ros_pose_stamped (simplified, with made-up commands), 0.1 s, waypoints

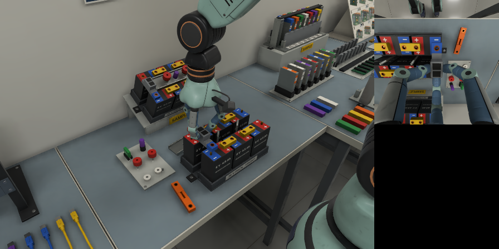R 355 74 158, -1 0 -100, 56 83 0, 19, tips 0 -20 146, 17 10 146, -12 6 145. Base. Camera -11 444 584, 59 -52 -62, -67 -74 -1
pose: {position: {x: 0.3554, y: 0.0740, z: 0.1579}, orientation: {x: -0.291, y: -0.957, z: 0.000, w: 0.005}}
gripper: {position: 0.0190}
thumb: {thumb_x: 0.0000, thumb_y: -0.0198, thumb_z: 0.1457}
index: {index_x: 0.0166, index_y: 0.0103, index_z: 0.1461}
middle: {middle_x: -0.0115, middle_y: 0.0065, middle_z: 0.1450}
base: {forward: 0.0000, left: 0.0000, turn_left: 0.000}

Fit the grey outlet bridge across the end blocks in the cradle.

pose: {position: {x: 0.3564, y: 0.0726, z: 0.1505}, orientation: {x: -0.293, y: -0.956, z: 0.001, w: 0.000}}
gripper: {position: 0.0047}
thumb: {thumb_x: 0.0000, thumb_y: -0.0063, thumb_z: 0.1392}
index: {index_x: -0.0011, index_y: -0.0018, index_z: 0.1362}
middle: {middle_x: 0.0027, middle_y: -0.0011, middle_z: 0.1367}
base: {forward: 0.0000, left: -0.0001, turn_left: 0.000}
